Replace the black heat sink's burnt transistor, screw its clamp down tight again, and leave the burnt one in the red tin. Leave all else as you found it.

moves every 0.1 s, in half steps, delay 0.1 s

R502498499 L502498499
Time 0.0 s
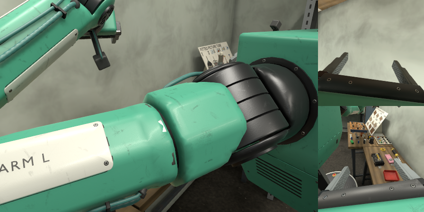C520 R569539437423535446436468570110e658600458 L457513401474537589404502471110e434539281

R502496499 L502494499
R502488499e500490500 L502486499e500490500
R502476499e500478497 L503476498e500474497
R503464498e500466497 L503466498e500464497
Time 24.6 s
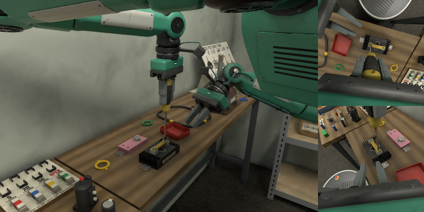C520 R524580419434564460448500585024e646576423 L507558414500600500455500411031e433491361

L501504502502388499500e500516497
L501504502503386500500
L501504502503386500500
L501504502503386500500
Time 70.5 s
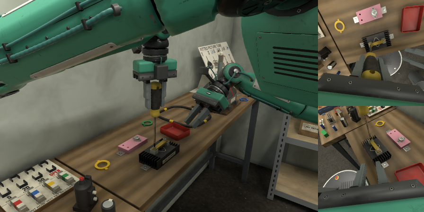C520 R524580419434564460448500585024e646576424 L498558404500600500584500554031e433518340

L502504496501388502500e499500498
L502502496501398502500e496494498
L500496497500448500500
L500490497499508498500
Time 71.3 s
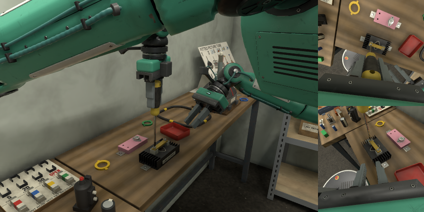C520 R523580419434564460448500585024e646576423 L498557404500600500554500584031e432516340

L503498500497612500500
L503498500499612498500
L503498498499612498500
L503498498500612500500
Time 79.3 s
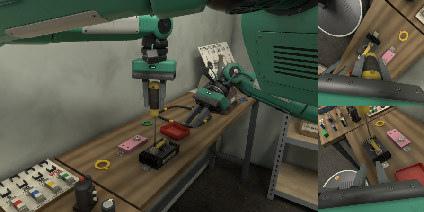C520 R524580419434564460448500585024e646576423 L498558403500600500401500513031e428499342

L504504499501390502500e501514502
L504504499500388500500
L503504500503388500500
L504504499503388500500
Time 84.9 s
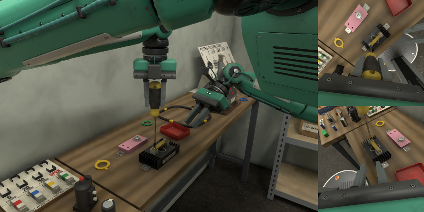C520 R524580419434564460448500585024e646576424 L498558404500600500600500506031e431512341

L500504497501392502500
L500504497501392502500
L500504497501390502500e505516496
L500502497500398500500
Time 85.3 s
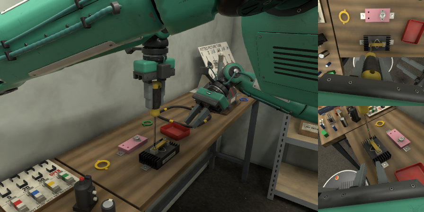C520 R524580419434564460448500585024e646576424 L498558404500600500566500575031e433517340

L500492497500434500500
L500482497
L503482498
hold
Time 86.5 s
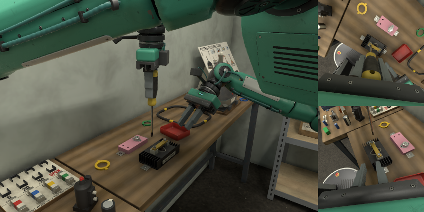C520 R517582417441566454438499578024e637575428 L495549404500600505524495597031e430510337

R437512479504466495500 L421516493537504503500
R446518480505472496500 L421516493537504503500
R463528480503484498500 L424514494538504502500
R479536481500494500500 L425514495540506503500
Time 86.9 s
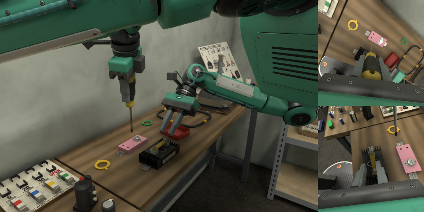C520 R503585413456570444421500561024e617572435 L478551403499595531527471592031e429506309

R492532486500498500500e491506481 L425512495538506505500
R500522493 L424512494537504503500
R502512499 L431512493534504502500
R503504500500500500476 L441510494530504503500
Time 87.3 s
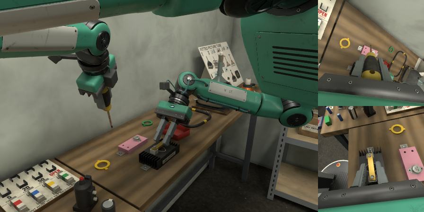C520 R500592410459571442419500559024e614573432 L462554403499583556531447579031e434495285

L459506495521502502500
L476502498513500501500
L490500500507500500500
L499498498503500500500
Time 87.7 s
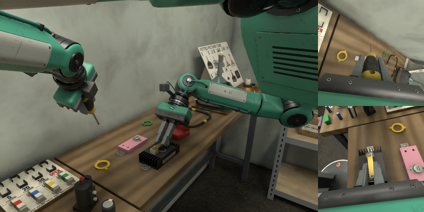C520 R500593410459571442419500558013e614573432 L452556402499572569533435569031e437489276

hold
L504498499
hold
hold
R503498500 L503498500
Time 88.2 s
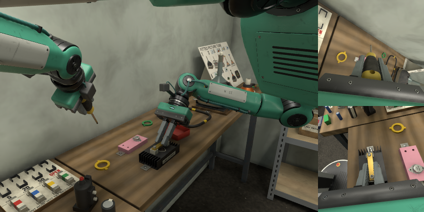C520 R500592410459571442419500558013e614573432 L451556402499572570533434568031e437489276

L504498502
hold
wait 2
R504490502
R502480503
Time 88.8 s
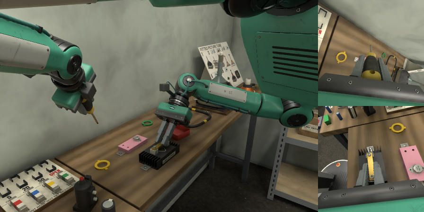C520 R500592410459571442419500559013e614573432 L451556402499572570533434568031e437489276

R502468506
R499462513
R493474538
R484488563
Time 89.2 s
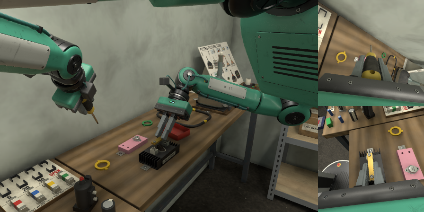C520 R500587412459571443419500559013e613571435 L451556402499572570533434568031e437489276

R481500576e477482526
R481506573
R486524552501502502500
R494542529
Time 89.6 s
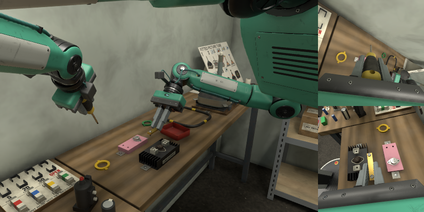C520 R496587427459571442419501558013e609567441 L451556402499572570533434568031e437489276

R501554512 L504496499
R502552503
R502540499
R502528499
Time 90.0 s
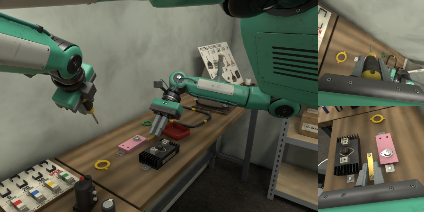C520 R495597431458571443419500559013e609568440 L451556402499572570533434568031e437489276

R502518499
R502512499
R502506499
hold
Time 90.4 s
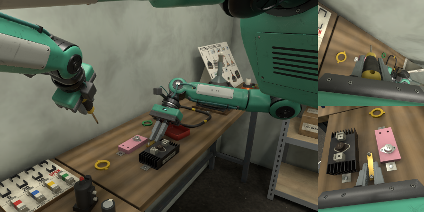C520 R495602431458571443419500559013e609568439 L451556402499572570533434568031e437489276

hold
R503500500500500500510
R503500500500500500509e495502494
hold
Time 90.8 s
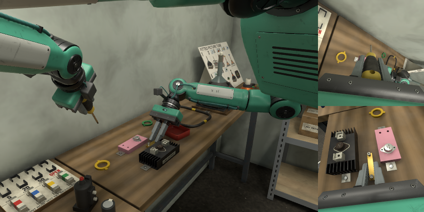C520 R495602431458571443419500559022e609568439 L451556402499572570533434568031e437489276

hold
R502496499
R502488499
R502470499
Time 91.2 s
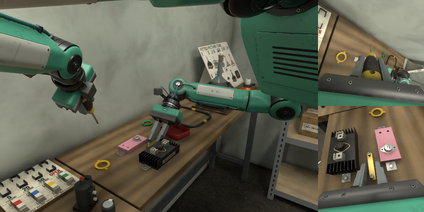C520 R495602431458571443419500559022e609569438 L451556402499572570533434568031e437489276

R503448500
R506436488500500500508
R511434467
R515448442e504510485
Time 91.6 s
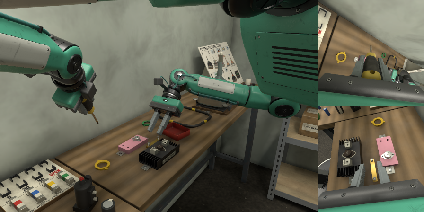C520 R495591429458571443419500559030e609567441 L451556402499572570533434568031e437489276

R518474420e509520469
R519496414e513522463
R517508425e512518466
R513520451e510514473
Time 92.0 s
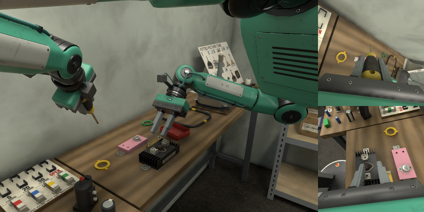C520 R498587413458571443419500559030e612571436 L451556402499572570533434568031e437489276

R506534478
R502536493
R502526499
R503514500
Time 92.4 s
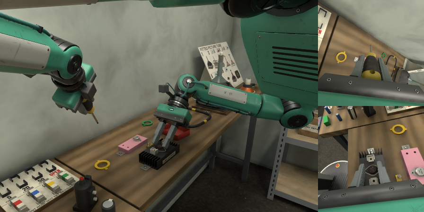C520 R499594408458571443419500559030e614573431 L451556402499572570533434568031e437489276

hold
hold
R503502500500500500470
hold
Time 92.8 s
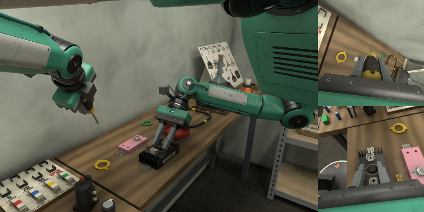C520 R499594408458570443419499559029e614573431 L451556402499572570533434568031e437489276

hold
R503504498
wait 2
R503494498
R503484498
R503464498
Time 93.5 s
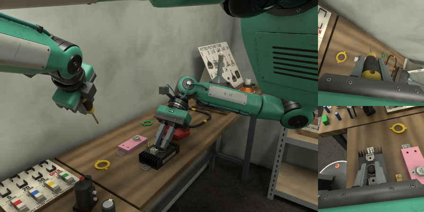C520 R499594408458570443419500559019e614573431 L451556402499572570533434568031e437489276

R505452504
R514454529500506500500e502492516
R524464560500512500500e519494519
R531482584502518499500e535494524
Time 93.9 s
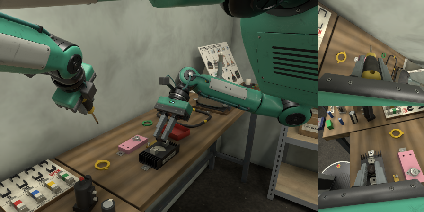C520 R500586411457571444420500561019e614572434 L451556402499572570533434568031e437489276

R533496597502522499500e543494525
R537504602500524500500e546492523
R536506600500522500500e544492520
R533506590502520499500e535492517
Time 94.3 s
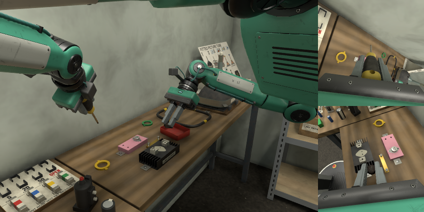C520 R507584430449571451431500572019e623571439 L451556402499572570533434568031e437489276

R527504574502518499500
R519502553502514499500
R512500533500508500500
R506500515
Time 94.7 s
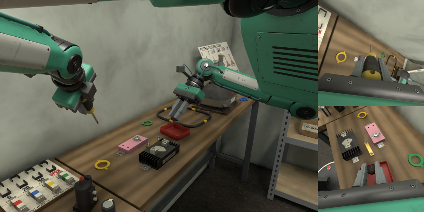C520 R512585447444572458440500580019e630569442 L451556402499572570533434568031e437489276

hold
hold
hold
hold
R503506498
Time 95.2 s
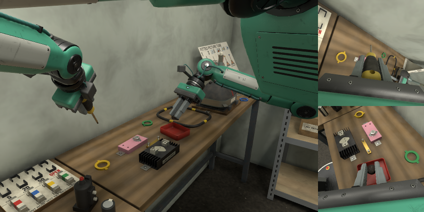C520 R513586449443571459441500581019e630569442 L451556402499572570533434568031e437489276

R503518498
R502534499
R502546499
R502544499
